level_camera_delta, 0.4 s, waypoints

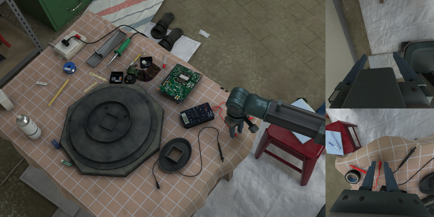R 98 1351 644, 0 100 -1, -85 -1 -53, 24. L -24 1352 28, 0 100 0, 64 0 77, 80. Camera 1384, -12 86 49, 99 13 0

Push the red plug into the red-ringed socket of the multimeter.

R500507499 L500507500500500500500
